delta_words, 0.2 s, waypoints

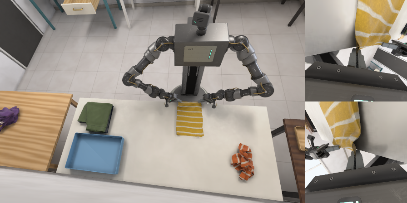R 74 1444 671, 74 67 -7, -66 75 7, 3. L 256 1457 665, -69 71 8, -71 -70 8, 3. Base. Camera 2270, -11 90 43, 99 12 0

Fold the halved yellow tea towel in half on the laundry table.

R right 0 tipaway 0 close 3 L right 1 down 2 near 1 tipright 1 close 1 B500500500
